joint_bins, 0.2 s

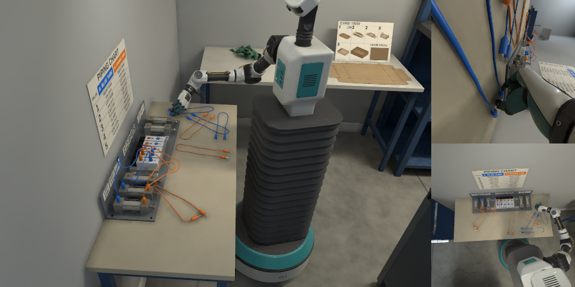R joints 4 43 91 91 -51 -123, 512 -368 871, 80 -2 -60, 3 100 0, 13, tips 15 27 124, 15 66 125, 6 44 74, -10 40 66, -22 39 59. Torso joints 399. Base. Camera 615 1191 1864, -17 -77 -61, -98 21 2

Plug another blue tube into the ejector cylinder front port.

127 130 130 129 129 130 22 128 132 128 128 126 128 128 128 128 128 128 128 128 128 128 128 128 128 128
